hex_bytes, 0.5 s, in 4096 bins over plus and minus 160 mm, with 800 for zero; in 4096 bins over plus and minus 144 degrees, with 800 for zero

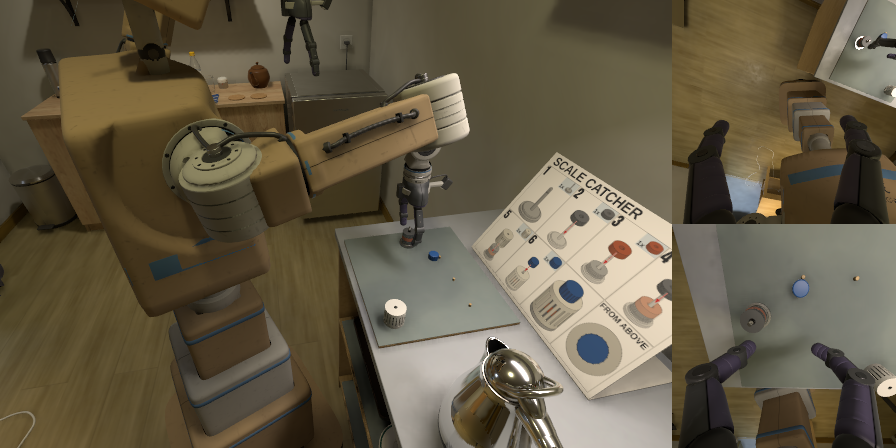R 176 533 689, 1 100 0, 17 0 -99, 65, tips 0 -41 146, 0 40 147. L -88 203 929, 0 100 0, 54 0 -84, 126, tips 0 75 146, 0 -74 147. Base. Camera 623, 0 60 80, 100 0 0

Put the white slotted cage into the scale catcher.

5B3CE583A8027FE82E7AA80080080080080080080080C7FE800800800000800800800800800800800800800
